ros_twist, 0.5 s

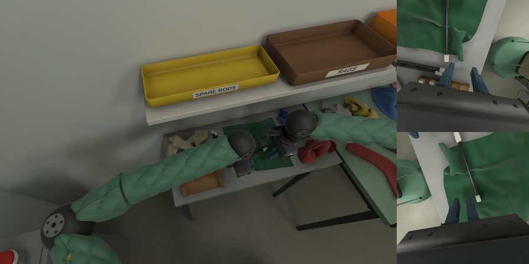R 673 -122 54, 0 18 -98, 100 3 0, 16. L 641 23 57, 0 -14 -99, -100 -3 0, 39. Base. Camera 417 211 748, 52 -9 -85, -21 -98 -3

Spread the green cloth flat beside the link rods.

right_twist: {linear: {x: 0.053, y: 0.014, z: -0.025}, angular: {x: 0.00, y: -0.04, z: 0.20}}
right_gripper: {position: 0.016}
left_twist: {linear: {x: 0.013, y: -0.029, z: -0.036}, angular: {x: 0.01, y: 0.02, z: 0.21}}
left_gripper: {position: 0.030}
cmd_vel: {linear: {x: 0.000, y: 0.000}, angular: {z: 0.000}}
